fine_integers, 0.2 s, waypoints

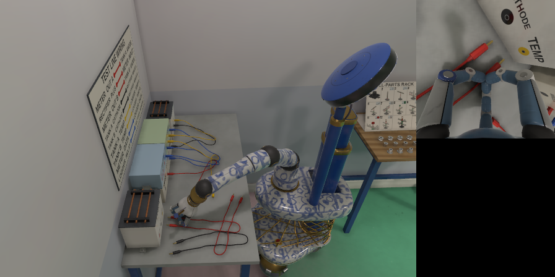R 637 333 4, 51 -7 -86, 29 -93 25, 2, tips 0 -9 132, 7 4 129, -7 6 132. Base. Camera 474 1164 1134, 1 -78 -63, -100 1 -3
63672,33350,396,28282,5158,7525,153,0,-905,13161,741,436,12854,-654,566,13201,0,0,0

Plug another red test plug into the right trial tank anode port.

63675,33364,266,28286,5161,7502,0,0,-305,12861,441,236,12754,146,-34,12601,26,-2,0
